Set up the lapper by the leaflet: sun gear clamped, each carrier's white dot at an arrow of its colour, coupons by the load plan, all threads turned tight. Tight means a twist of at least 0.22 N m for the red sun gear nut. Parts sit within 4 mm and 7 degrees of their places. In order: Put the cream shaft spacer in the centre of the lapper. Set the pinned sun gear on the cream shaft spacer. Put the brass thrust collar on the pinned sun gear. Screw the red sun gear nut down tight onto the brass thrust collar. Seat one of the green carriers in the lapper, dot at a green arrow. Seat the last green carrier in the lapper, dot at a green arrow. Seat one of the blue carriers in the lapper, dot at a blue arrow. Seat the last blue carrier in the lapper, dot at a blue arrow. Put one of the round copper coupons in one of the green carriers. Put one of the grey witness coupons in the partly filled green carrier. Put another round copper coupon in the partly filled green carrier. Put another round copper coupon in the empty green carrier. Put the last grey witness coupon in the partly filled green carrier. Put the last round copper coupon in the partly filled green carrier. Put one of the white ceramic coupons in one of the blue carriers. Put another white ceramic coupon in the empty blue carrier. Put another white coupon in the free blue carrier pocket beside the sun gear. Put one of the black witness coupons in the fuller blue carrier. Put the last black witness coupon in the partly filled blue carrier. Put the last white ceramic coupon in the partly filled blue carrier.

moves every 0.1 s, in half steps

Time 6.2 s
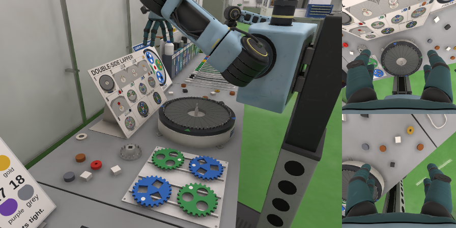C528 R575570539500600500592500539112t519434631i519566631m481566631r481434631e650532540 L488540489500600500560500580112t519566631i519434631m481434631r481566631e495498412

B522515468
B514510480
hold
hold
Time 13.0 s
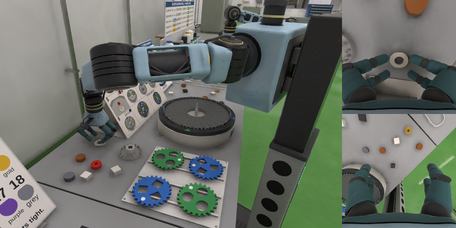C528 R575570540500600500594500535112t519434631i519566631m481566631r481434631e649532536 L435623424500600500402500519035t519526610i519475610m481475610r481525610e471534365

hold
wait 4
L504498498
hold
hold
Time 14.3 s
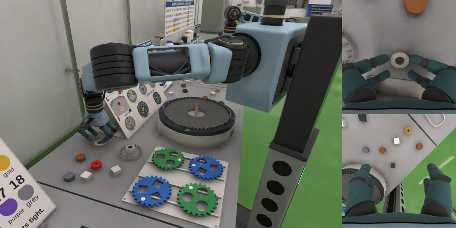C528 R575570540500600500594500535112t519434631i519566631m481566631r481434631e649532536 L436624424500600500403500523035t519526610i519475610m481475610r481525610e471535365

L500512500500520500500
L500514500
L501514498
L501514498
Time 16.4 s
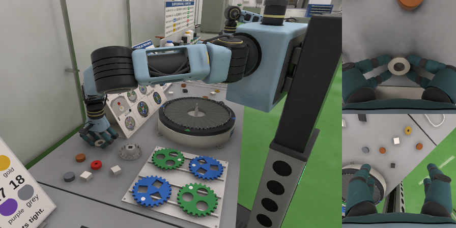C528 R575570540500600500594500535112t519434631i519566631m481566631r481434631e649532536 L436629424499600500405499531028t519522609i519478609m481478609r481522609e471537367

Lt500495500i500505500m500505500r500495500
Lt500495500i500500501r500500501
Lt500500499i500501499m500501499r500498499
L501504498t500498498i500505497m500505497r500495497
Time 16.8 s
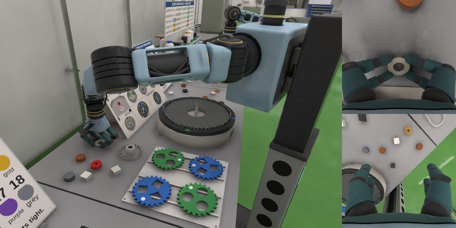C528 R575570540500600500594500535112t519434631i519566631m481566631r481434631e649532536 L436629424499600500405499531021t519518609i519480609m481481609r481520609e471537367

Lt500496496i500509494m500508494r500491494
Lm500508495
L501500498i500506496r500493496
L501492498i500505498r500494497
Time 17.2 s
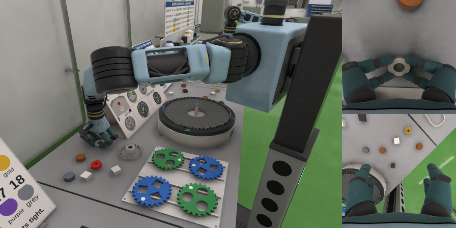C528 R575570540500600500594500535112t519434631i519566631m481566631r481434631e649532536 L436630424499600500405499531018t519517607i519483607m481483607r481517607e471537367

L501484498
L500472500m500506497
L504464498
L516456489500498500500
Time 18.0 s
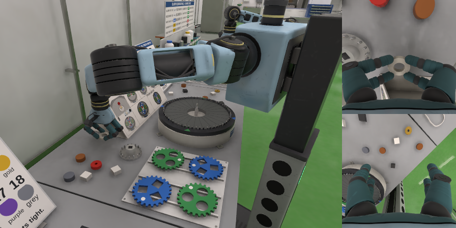C528 R575570540500600500594500535112t519434631i519566631m481566631r481434631e649532536 L444617420499600501404499527018t519517607i519483607m481483607r481517607e476534356

L622440494499484497500
L624446514
L624452530
L624458546499502497500
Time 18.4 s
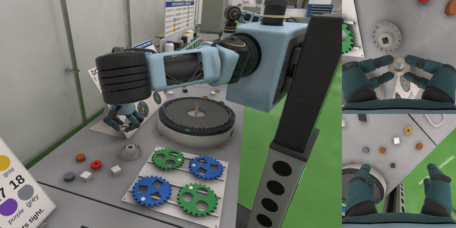C528 R575570540500600500594500535112t519434631i519566631m481566631r481434631e649532536 L463608422499600501402499520018t519517607i519483607m481483607r481517607e480534349

L622462557499506497500e474478547
L620466565499510497500e464472567
L618468568499512497500e460468586
L617470570499514497500e460468597
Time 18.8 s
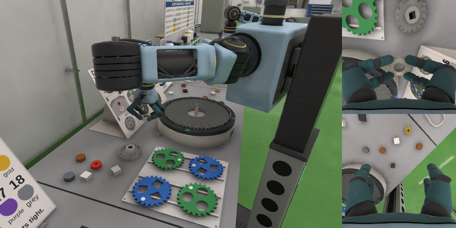C528 R575570540500600500594500535112t519434631i519566631m481566631r481434631e649533536 L483602432499600500403499524018t519517607i519483607m481483607r481517607e475530358

L617470573501514498500
L618472571501514498500
L620474572501514498500
L621474570501516498500
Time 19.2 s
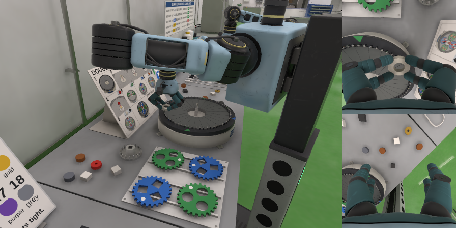C528 R575570540500600500594500535112t519434631i519566631m481566631r481434631e649532536 L501598444499600500405499531018t519517607i519483607m481483607r481517607e469525377

L621476570501516498500e500474644
L621480570501516498500e514476648
L619484569502514497500e527480645
L610498562500512496500
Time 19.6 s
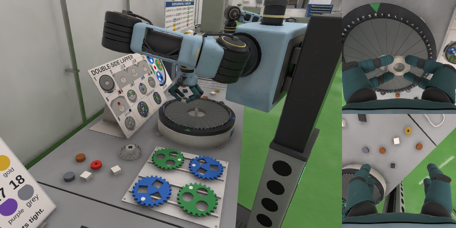C528 R575570540500600500594500535112t519434631i519566631m481566631r481434631e649532536 L520594456498600500408499539018t519517607i519483607m481483607r481517607e470521401

L593514551502510497500
L562530533501508498500
L535538516
L514532504
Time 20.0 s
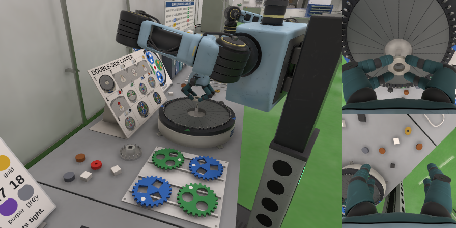C528 R575570540500600500594500535112t519434631i519566631m481566631r481434631e649532536 L531598463499600499410499544018t519517607i519483607m481483607r481517607e475522416

Li500506497m500507496r500495498
hold
L501502498501500498500
L501500498
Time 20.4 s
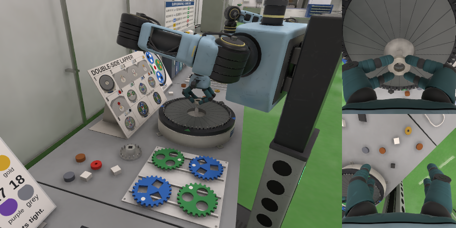C528 R575570540500600500594500535112t519434631i519566631m481566631r481434631e649532536 L532600463499600500410499544018t519517607i519484607m481483607r481517607e475523417

hold
L499500497
L498502499
L498506499
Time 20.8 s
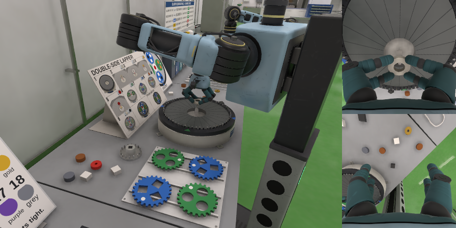C528 R575570540500600500594500535112t519434631i519566631m481566631r481434631e649532536 L532600463500600500410500544018t519517607i519484607m481483607r481517607e475524417

L498508499
L499512497
L501512498
L501514498
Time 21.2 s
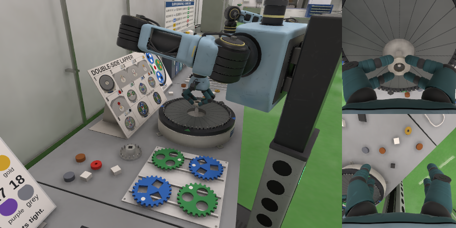C528 R575570540500600500594500535112t519434631i519566631m481566631r481434631e649532536 L532602463500600500410500544018t519517607i519484607m481483607r481517607e475524417

L501514498
L499514497
L499514497
L499514497
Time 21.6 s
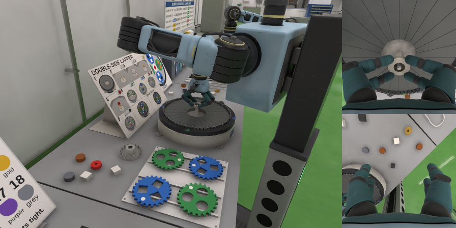C528 R575570540500600500594500535112t519434631i519566631m481566631r481434631e649532536 L532605463500600500410500544018t519517607i519484607m481483607r481517607e475526418

L499514497
L499514497
L499514497
L501514498
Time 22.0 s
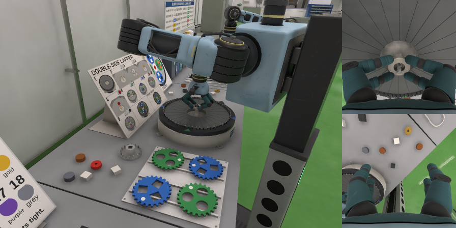C528 R575570540500600500594500535112t519434631i519566631m481566631r481434631e649532536 L532607463500600500410500544018t519517607i519484607m481483607r481517607e475527418

L501514498
L501514498
L500514496
L500514496
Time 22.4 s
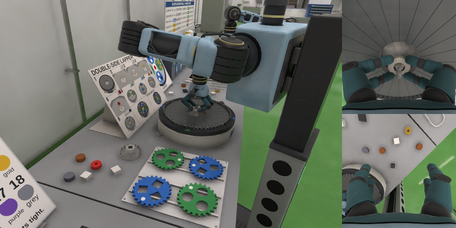C528 R575570540500600500594500535112t519434631i519566631m481566631r481434631e649532536 L532610463500600500410500544018t519517607i519484607m481483607r481517607e475528419

L500514496
L501514498
L501514498
L501514498
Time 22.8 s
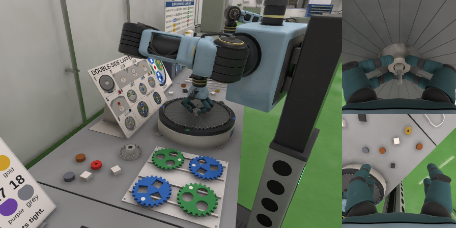C528 R575570540500600500594500535112t519434631i519566631m481566631r481434631e649532536 L532612463500600500410500544018t519517607i519484607m481483607r481517607e475530419

L499514497
L499514497
L499514497
L501514498
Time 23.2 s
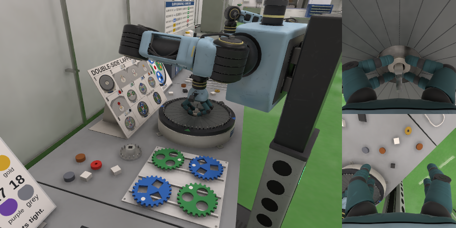C528 R575570540500600500594500535112t519434631i519566631m481566631r481434631e649532536 L532615463500600500410500544018t519517607i519484607m481483607r481517607e476531420

L501514498
L501512498
L499500497
hold
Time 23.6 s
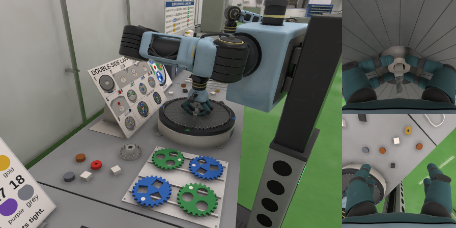C528 R575570540500600500594500535112t519434631i519566631m481566631r481434631e649532536 L532615463500600500410500544018t519518607i519484607m481484607r481517607e476532420

hold
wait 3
L499496497
Lt500497499i500504498m500504497r500496498
L501494498t500499500i500501499m500502499r500498499
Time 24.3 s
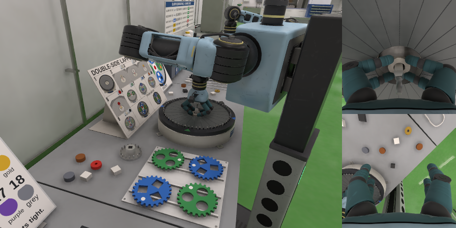C528 R575570540500600500594500535112t519434631i519566631m481566631r481434631e649532536 L532615463500600500410500544018t519518607i519484607m481484607r481517607e476532420

L501496498t500501500i500499500m500499500r500501500
Lt500504500i500496500m500496500r500504500
hold
Lm500497500
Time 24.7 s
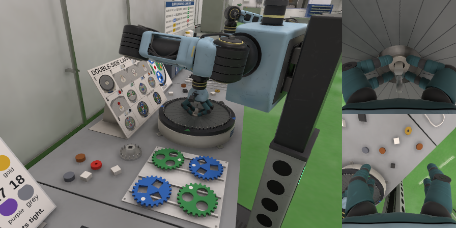C528 R575570540500600500594500535112t519434631i519566631m481566631r481434631e649532536 L532615463500600500410500544023t519520607i519481607m481481607r481520607e476531420

Li500497501m500497501r500502501
Lt500501501m500497502r500502501
L499498497t500502501i500497502r500502501
L499488497
L499474497t500501501m500499501r500501501
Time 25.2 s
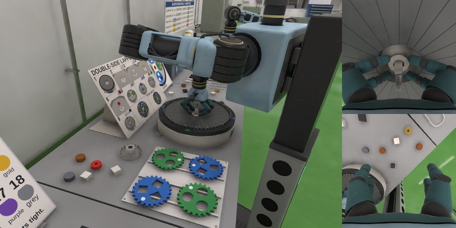C528 R575570540500600500594500535112t519434631i519566631m481566631r481434631e649532536 L532614463500600500410500544029t519523608i519477609m481478608r481522608e476531419

L502456497
L502442497
L502436497
L498432496
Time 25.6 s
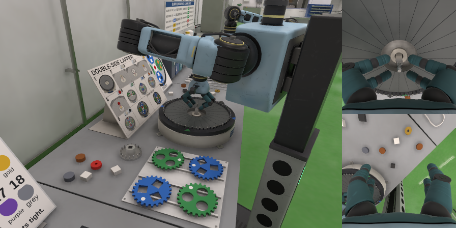C528 R575570540500600500594500535112t519434631i519566631m481566631r481434631e649532536 L532605463500600500410500544030t519523609i519477609m481478609r481523609e475527418

L484430488500504500500
L465430477500508500500
L432452457500514500500
L406482439498520499500i500501500m500501500r500499500
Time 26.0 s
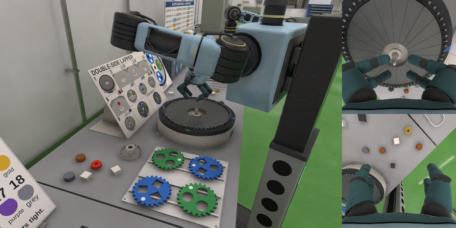C528 R575570540500600500594500535112t519434631i519566631m481566631r481434631e649532536 L525595459500600501412500548030t519523609i519477609m481478609r481523609e472522409

L387508428497524501500t500499500
L381524422497524501500e482516356
L381532419499526502500e494520351
L383534416499526502500e506524350
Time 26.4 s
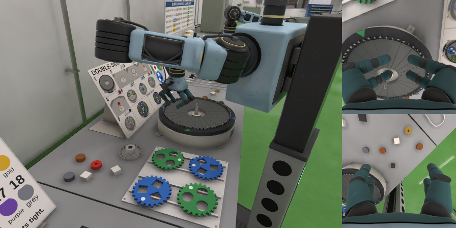C528 R575570540500600500594500535112t519434631i519566631m481566631r481434631e649532536 L508598449501600500419500559028t519522609i519478609m481478609r481522609e468524386

L387534409499526502500e521530352
L390536404499526502500e534532355
L395536399499526502500
L397536396499524502500
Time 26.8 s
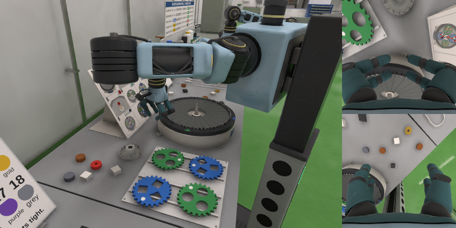C528 R575570540500600500594500535112t519434631i519566631m481566631r481434631e649532536 L488604432501600501430500571028t519522609i519478609m481478609r481522609e473530361

L399538393498524503500
L402538395498524503500
L411540400498524503500
L424544412499520502500
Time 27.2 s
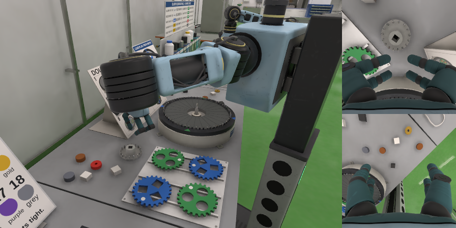C528 R575570540500600500594500535112t519434631i519566631m481566631r481434631e649532536 L472610416501600501440500580028t519522609i519478609m481478609r481522609e483535344

L448548439499514502500
L470548465
L488536486
L497520493
